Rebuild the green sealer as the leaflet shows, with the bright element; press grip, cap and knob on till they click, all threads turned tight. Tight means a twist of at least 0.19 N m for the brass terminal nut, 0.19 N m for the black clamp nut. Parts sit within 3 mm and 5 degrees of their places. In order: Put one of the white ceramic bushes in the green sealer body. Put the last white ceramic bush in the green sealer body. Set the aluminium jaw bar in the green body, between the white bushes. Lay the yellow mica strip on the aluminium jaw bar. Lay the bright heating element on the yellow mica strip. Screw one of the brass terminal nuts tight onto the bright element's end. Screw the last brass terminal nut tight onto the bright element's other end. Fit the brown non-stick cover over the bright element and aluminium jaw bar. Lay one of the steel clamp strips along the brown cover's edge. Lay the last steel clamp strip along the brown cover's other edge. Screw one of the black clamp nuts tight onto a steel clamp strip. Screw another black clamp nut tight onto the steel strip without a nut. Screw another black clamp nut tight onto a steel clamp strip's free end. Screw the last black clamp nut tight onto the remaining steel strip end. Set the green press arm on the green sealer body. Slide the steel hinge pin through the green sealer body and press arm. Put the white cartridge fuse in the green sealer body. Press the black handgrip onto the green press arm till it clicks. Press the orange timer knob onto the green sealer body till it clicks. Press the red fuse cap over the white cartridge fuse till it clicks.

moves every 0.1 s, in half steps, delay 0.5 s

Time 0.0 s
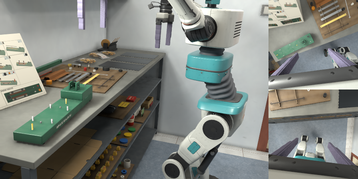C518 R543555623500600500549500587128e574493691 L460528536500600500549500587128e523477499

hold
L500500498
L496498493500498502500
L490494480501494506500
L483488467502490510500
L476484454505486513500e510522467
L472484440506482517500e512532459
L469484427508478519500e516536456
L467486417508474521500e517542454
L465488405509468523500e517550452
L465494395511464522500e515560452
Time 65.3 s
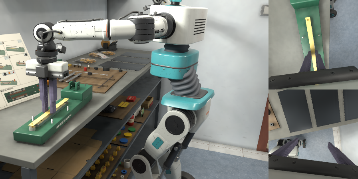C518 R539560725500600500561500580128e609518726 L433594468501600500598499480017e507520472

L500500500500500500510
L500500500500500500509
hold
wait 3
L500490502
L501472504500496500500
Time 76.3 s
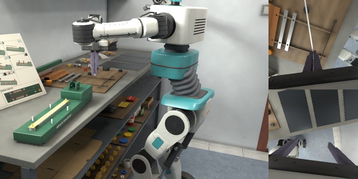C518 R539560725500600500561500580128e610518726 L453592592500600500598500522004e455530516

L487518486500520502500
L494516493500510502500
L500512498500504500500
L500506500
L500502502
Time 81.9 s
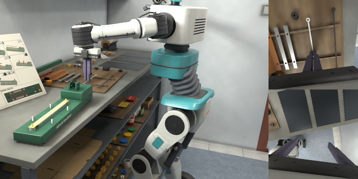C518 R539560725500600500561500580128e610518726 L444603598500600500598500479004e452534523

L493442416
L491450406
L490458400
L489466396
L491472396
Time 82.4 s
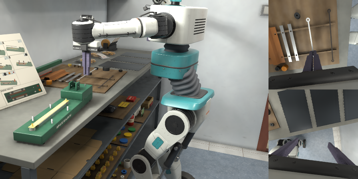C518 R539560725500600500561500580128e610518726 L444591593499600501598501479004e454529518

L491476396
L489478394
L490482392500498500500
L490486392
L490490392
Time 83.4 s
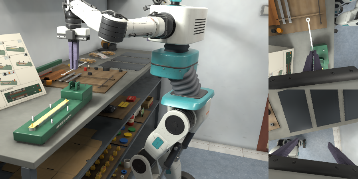C518 R539560725500600500561500580128e610518726 L439572538500600502598501479004e486521481

L491510394
L489516394
L489524394
L490532398498498500500
L492542412
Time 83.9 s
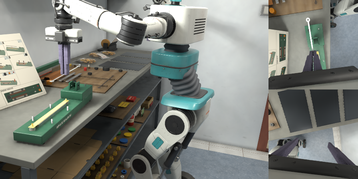C518 R539560725500600500561500580128e610517726 L436571508500600502598500479004e501521474

L492550430e506506499
L495550456e504506499
L496544478e502504500
L498532490e500502500
L498518498
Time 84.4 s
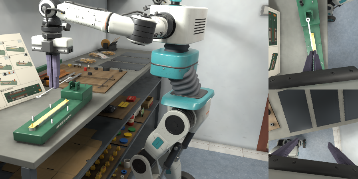C518 R539560725500600500561500580128e610518726 L434577479500600502598500480004e508520472

L500508502
L500502502
hold
hold
L500502500
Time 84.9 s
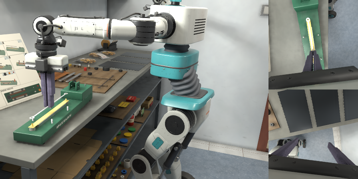C518 R539560725500600500561500580128e609518726 L433589468500600501598500480004e508521472

L500504500
L500508500
L500510500
L500510500
L500510500
L500510500
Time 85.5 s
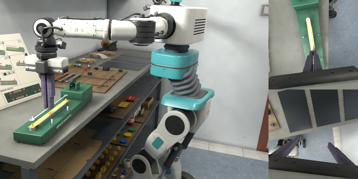C518 R539560725500600500561500580128e609518726 L433590468500600501598500480004e508521472

L500510500
L500512500
hold
L500504500
hold
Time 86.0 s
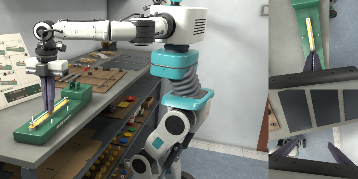C518 R539560725500600500561500580128e609518726 L433592468500600501598500480004e508521472

L500500500
L500500500500500500510
hold
hold
hold
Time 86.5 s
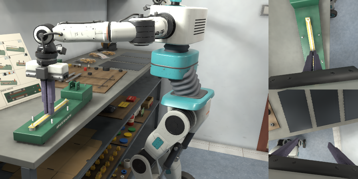C518 R539560725500600500561500580128e609518726 L433595468500600501598500480004e508521472

hold
L500486502500496500500
L499468504500492500500
L497458515500484500500
L496456529500476500523
L493460546500470500500
L492464561500464500500
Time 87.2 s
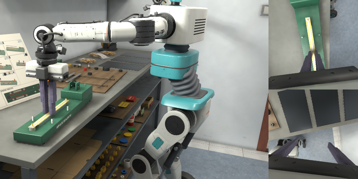C518 R539560725500600500561500580128e609518726 L433594468500600501598500480014e508521472

L490470569502462500500
L488476572502462500500
L488482574500462498500
L489488578500464498500
L489490578502464500500
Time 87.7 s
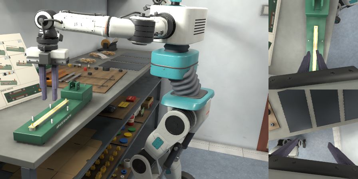C518 R539560725500600500561500580128e609518726 L432583476499600500600501501035e507521472

L489492576502462500500
L487496576502462500500
L487502576500462500500
L488506574500462500500
L491510569502462500500
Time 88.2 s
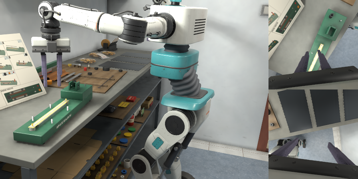C518 R539560725500600500561500580128e609518726 L429578497499600500593501536037e501521474

L491514559502464500500
L491520549500468500500
L495522534500474500500
L498522519502480500500
L500516508502488502500
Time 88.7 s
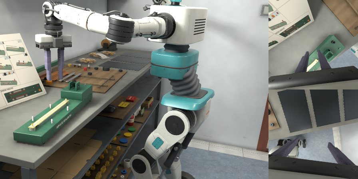C518 R539560725500600500561500580128e609518726 L425578517499600500574501567037e490521478

hold
L500500500500500500500
hold
hold
B500500496
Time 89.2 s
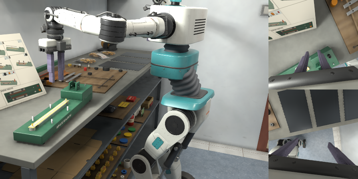C518 R539560725500600500561500580128e609518726 L424583527499600500555500583037e484522482

B500500488
B500500477
R502500502 B500500465
B500500455
L498500502 B500500446
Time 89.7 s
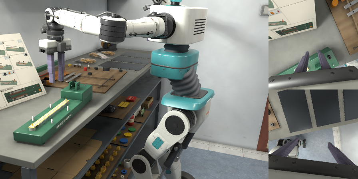C518 R539560725500600500561500580128e609518726 L424584527499600500555500584037e484522482

B500500439
R502500500 B500500433
B500500428
B500500424
L500500502 B500500422
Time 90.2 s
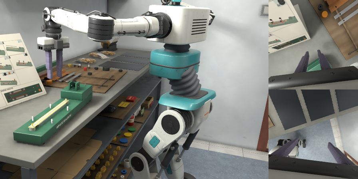C518 R555560727500600500570500571128e623518720 L417584545499600501565500576037e473522491

B500500422
B500500424
B500500428
B500500433
L500500498 B500500439
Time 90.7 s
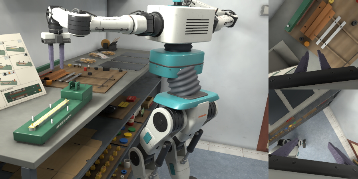C518 R588560726500600500585500553128e654518701 L409584583500600501581500559037e450523519

B500500447
B500500456
R498500500 B500500466
L500500498 B500500476
B500500487
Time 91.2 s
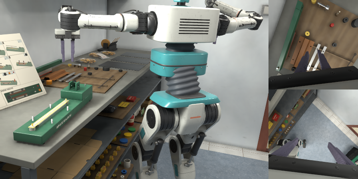C518 R627560713500600500597500525128e681518672 L413584631500600501595500531037e433523555

R498500502 L497500496
L498500498
R498500500
hold
hold
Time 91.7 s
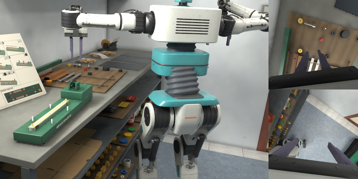C518 R643560704500600500599500511128e692518654 L420584651500600501598500518037e429522575

L499496504500494500500
L494490509500486500500
L488490521500480500500
L484494534500474500500
L479498547500470500500
L474502554500468500500
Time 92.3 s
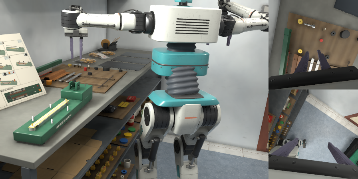C518 R642560704500600500599500511128e692518653 L420584651500600501598500518037e429522576

L471506557500468500500
L469510559500468500500
L470514561500466500500
L470518561500466502500
L471522559500468502500
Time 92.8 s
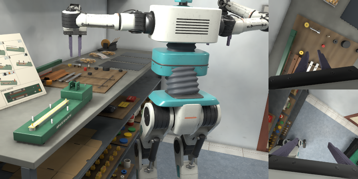C518 R642560704500600500599500511128e692518653 L416582658500600501593500538037e428524584

L472526555500468502500
L475532548500470502500
L480534541500472502500
L485534527500478502500
L491532516502484502500
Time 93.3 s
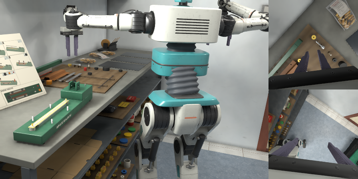C518 R642560704500600500599500511128e692518653 L408585674501600500576499565037e428526603

L495524507502492502500e501502504
L498514502
hold
L500502498500498500500
hold
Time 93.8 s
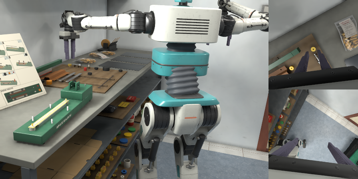C518 R642560704500600500599500511128e692518653 L402593686501600499556500583037e432529618

hold
L502512500
L502524500
L500528500
L500524500
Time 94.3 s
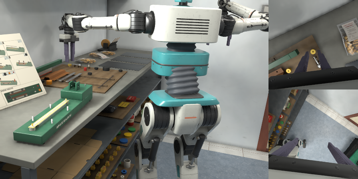C518 R642560704500600500599500511128e692518653 L402597687500600500553500585037e432530618

L500516500
L500508500
hold
hold
hold
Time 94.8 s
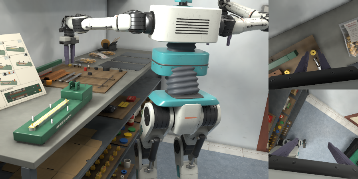C518 R642560704500600500599500511128e692518653 L402601687500600500552500585037e433531618

L500500500500500500463
hold
hold
hold
hold
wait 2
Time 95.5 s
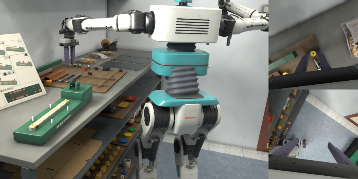C518 R642560704500600500599500511128e692518653 L402603687500600500552500585037e433532618

hold
L500484498500496500500
L501466494500490500500
L504458479500482500500
L507460462500474500500
L507464445500468500500
L511468434500464498500
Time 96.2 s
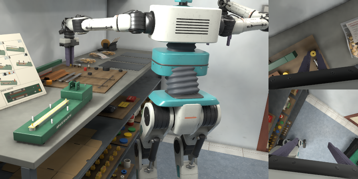C518 R642560704500600500599500511128e692518653 L402603687500600500552500585022e433532618

L514474426500464498500
L513478422500464498500
L514480420500464498500
L514482418500462498500
L514486418500462498500
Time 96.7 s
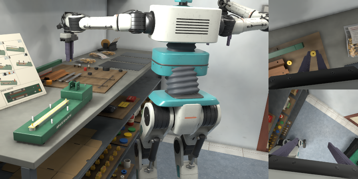C518 R642560704500600500599500511128e692518653 L403594679499600500535500594022e429529608

L512488418498464498500
L512492420498464498500
L513494422500464498500e518486425
L513496424500464498500
L512498428500464498500
